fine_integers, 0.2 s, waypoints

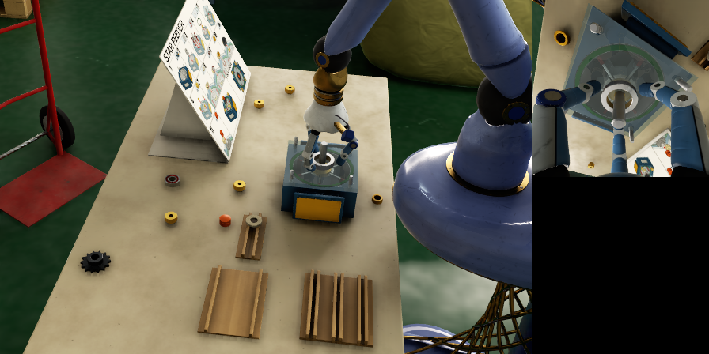R 393 -12 95, -1 0 -100, 98 21 -1, 58, tips 0 -38 146, 29 20 146, -34 16 146. Base. Camera 167 1191 980, 22 -76 -61, -95 -31 4
39341,-1184,9480,-19665,-24408,160,5795,0,-3798,14577,2901,2048,14569,-3363,1644,14575,0,0,0

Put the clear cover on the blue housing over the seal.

39334,-1174,9514,-19648,-24412,164,6420,0,-3961,14620,3385,1984,14672,-3602,2231,14677,0,4,1
